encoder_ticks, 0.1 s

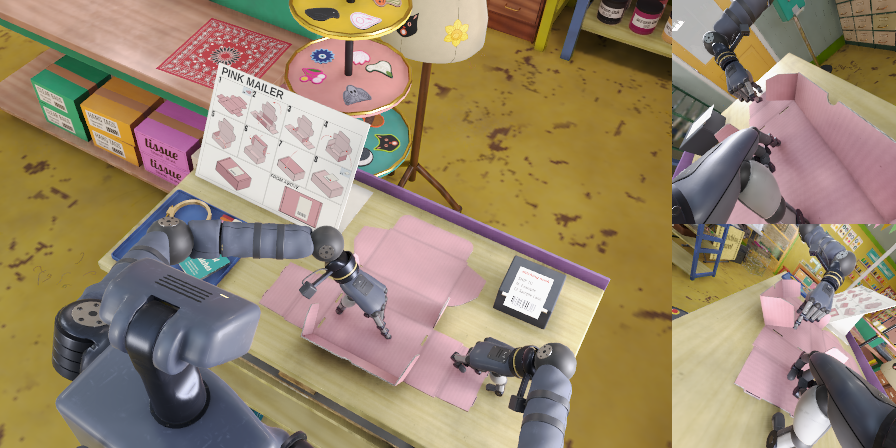R joints 47 44 -48 69 102 -78 -81, 549 -263 862, 1 11 -99, 2 99 11, 31, tips 16 15 107, 16 78 107, 6 44 74, -10 40 66, -22 39 60. L joints 65 25 -80 82 90 -55 -39, 529 -1 871, 1 0 -100, -6 100 0, 75, tips 15 14 122, 15 -107 123, 6 -44 74, -10 -41 66, -21 -39 59. Torso joints 722. Base. Camera -199 -405 2190, 54 35 -76, 56 -83 1
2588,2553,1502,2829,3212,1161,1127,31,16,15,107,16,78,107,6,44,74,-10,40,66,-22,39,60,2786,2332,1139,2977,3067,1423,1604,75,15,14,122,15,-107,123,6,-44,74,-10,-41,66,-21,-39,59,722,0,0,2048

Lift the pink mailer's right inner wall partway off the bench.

2591,2536,1498,2812,3205,1165,1125,31,16,15,107,16,78,107,6,44,74,-10,40,66,-21,39,60,2766,2324,1136,2949,3073,1433,1576,59,16,3,125,14,-112,120,6,-44,75,-10,-41,66,-22,-39,60,721,0,0,2048
